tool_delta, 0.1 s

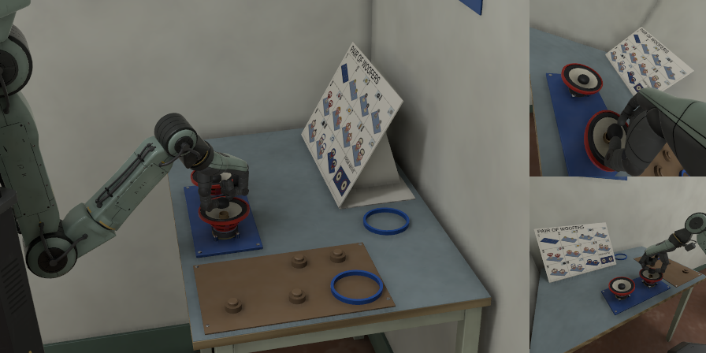R -133 917 1569, 2 100 2, 70 -3 71, 14, tips 23 31 129, 23 77 131, 8 52 83, -13 49 73. Base. Camera 999, -2 48 88, 100 5 0

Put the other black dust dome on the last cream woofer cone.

R500499504500500500498t500501499i500498499m500500500r500500500 B500500500
